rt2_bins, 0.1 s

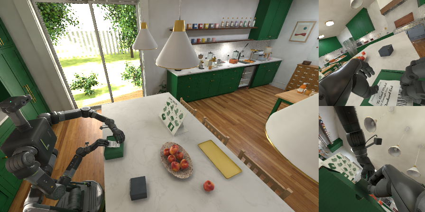R 470 -17 110, 91 -8 -41, 41 4 91, 0, tips 15 43 124, 21 54 125, 4 53 124, -12 49 121, -28 52 110. L 569 -43 111, 3 -49 -87, -52 74 -43, 31, tips 15 -24 125, 21 -70 125, 4 -70 125, -12 -71 121, -27 -73 109. Base. Camera 613 -997 1042, 30 80 -53, 93 -36 -1

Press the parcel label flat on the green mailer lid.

0 128 128 128 128 128 128 255 128 128 128 128 128 128 128 128 128 128 128 128 128 128 128 128 128 124 128 128 128 170 128 128 128 128 128 128 128 128 128 128 128 128 128 128 128 128 128 128
